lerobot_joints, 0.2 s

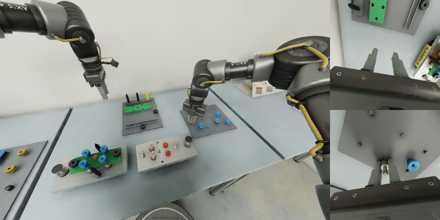R joints 109 15 -116 93 -68 17 17, 551 -140 885, 0 0 -100, -50 -87 0, 17. L joints 132 26 -134 87 -70 39 -109, 570 300 1043, 0 0 -100, -96 -29 0, 36. Torso joints 650. Base. Head 1 43. Camera 133 1 1351, 73 1 -68, 2 -100 0
{"right_j1.pos": 108.9, "right_j2.pos": 15.1, "right_j3.pos": -116.3, "right_j4.pos": 93.3, "right_j5.pos": -67.9, "right_j6.pos": 16.7, "right_j7.pos": 17.3, "right_grip.pos": 15, "left_j1.pos": 132.4, "left_j2.pos": 25.7, "left_j3.pos": -133.8, "left_j4.pos": 87.4, "left_j5.pos": -69.7, "left_j6.pos": 38.6, "left_j7.pos": -109.2, "left_grip.pos": 33, "t1.pos": 650.1, "forward.pos": 0.0, "left.pos": 0.0, "turn_left.pos": 0.0, "pan.pos": 1.2, "tilt.pos": 43.0}

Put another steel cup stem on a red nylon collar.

{"right_j1.pos": 111.7, "right_j2.pos": 14.9, "right_j3.pos": -116.8, "right_j4.pos": 94.5, "right_j5.pos": -67.5, "right_j6.pos": 18.9, "right_j7.pos": 18.4, "right_grip.pos": 0, "left_j1.pos": 132.5, "left_j2.pos": 25.8, "left_j3.pos": -133.7, "left_j4.pos": 87.8, "left_j5.pos": -69.7, "left_j6.pos": 38.5, "left_j7.pos": -109.0, "left_grip.pos": 33, "t1.pos": 650.5, "forward.pos": 0.0, "left.pos": 0.0, "turn_left.pos": 0.0, "pan.pos": 1.0, "tilt.pos": 43.0}
